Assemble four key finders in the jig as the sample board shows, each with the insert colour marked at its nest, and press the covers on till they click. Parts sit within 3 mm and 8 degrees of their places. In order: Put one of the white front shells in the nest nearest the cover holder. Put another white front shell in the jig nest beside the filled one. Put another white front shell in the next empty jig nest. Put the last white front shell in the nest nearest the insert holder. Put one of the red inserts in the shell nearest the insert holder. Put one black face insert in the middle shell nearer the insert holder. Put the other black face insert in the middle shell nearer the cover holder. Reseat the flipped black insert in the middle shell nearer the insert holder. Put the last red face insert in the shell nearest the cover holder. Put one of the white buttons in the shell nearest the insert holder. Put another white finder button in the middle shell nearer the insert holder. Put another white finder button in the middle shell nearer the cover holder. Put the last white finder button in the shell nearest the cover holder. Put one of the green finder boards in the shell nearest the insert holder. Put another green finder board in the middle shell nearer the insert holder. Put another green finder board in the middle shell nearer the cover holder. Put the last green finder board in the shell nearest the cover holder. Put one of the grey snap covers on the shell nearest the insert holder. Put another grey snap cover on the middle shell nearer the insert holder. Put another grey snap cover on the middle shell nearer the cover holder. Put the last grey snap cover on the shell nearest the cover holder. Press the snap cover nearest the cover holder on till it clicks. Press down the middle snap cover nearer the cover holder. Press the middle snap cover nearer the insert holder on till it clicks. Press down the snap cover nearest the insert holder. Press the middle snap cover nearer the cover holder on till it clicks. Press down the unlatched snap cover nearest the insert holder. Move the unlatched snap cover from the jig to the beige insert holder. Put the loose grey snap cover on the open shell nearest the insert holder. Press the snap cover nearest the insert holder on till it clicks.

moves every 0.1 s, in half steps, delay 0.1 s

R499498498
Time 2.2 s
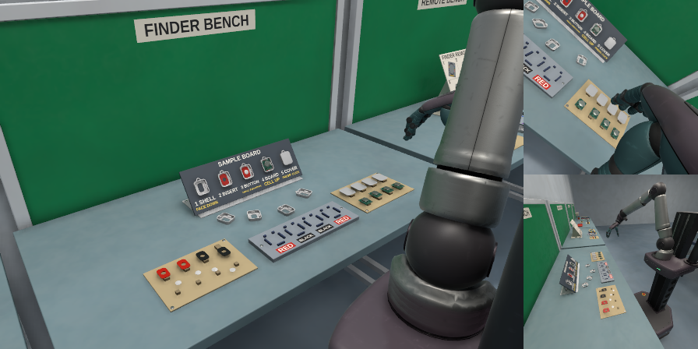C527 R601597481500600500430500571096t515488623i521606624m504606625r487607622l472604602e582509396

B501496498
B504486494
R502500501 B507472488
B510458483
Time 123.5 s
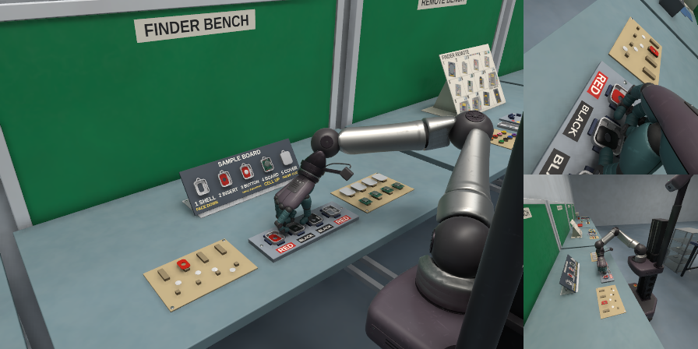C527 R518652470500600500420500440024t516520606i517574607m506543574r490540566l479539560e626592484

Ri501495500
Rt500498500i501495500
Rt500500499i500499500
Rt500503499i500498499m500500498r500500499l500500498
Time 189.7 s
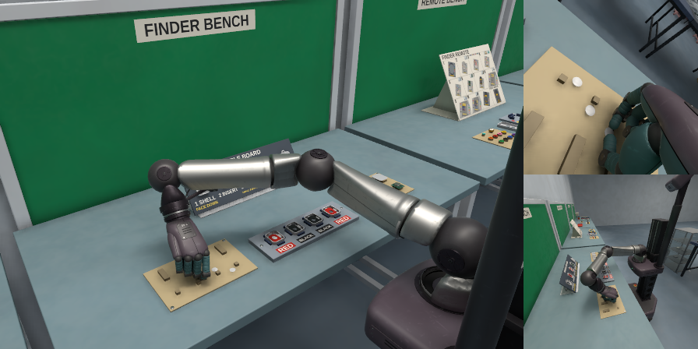C527 R460656431496600498554500416000t517535606i518558607m506544566r490541559l479540554e531609468

R504480499
Rm500500499r500501499l500501499
R502488500
R502494500
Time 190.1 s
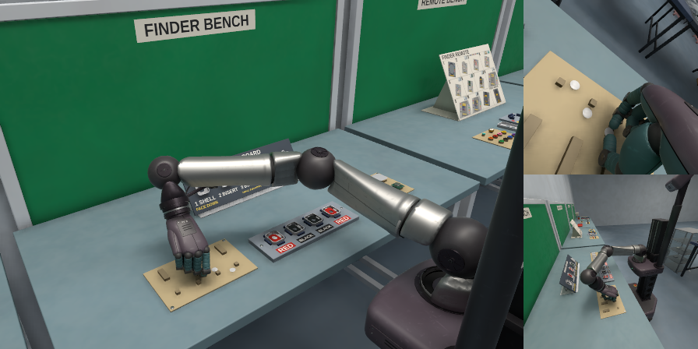C527 R460654431496600498554500416001t517535606i518558607m506544566r490541558l478541553e531608468

hold
hold
R508486503500506498500
R515472508501514496500
R539458524501520494500i500498499m500500501r500500501l501500501
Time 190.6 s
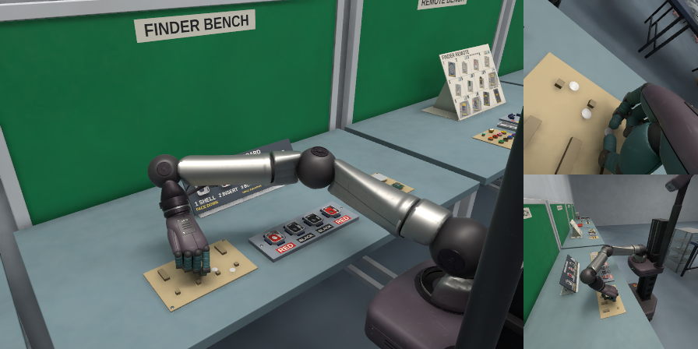C527 R460653431496600498553500415001t517535606i518558607m506544565r490542558l478541553e531607468

R564452542501524494500e566482557
R592454561499526492500t500502499e594480573
R608462574499528492500m500500501r500500501e613482580
R619472579500528490500e626480576
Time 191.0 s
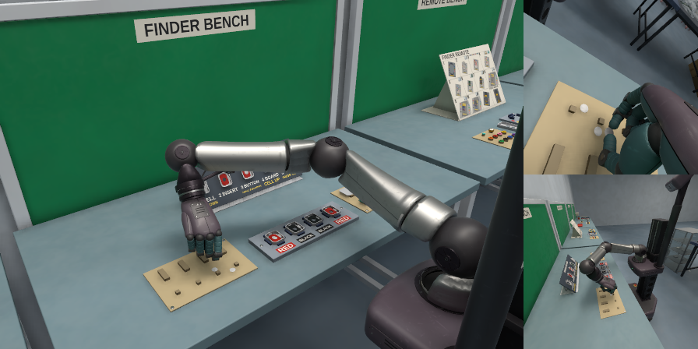C527 R470646438499600499542499409001t517535606i518558607m506544566r490542559l479541554e539604475

R623480582502528490500t501502499m500500501l500499501e633484569
R627486583502528490500m500500501e636484560
R626492585502528490500r500500501e638492552
R626498585500528490500
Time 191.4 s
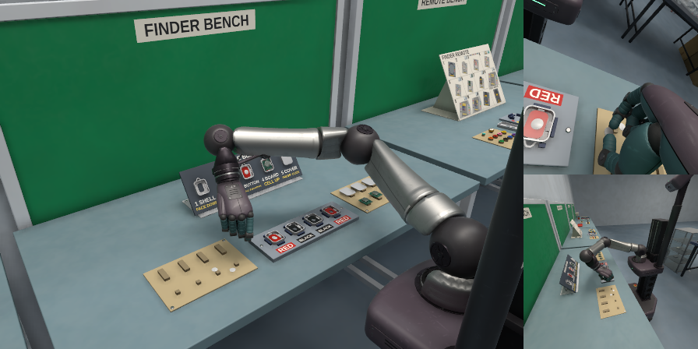C527 R489643451504600499528498404001t518535606i518558607m506544567r490542560l478540554e560601486

R625504582502528490500
R617514577502528490500
R607520569502528490500e617502514
R582526555502526490500e590512510
